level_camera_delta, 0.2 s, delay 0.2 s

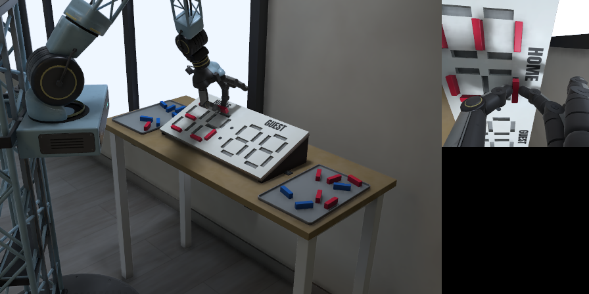R 2 691 1818, 34 91 22, 67 -40 63, 10, tips 0 -18 176, 30 112 168, 0 16 178, -30 111 167. Base. Camera 822, 0 43 90, 100 -1 0

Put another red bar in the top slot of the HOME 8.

R506506498500500500490t500503499i500505496m500495498r500500500 B500500500
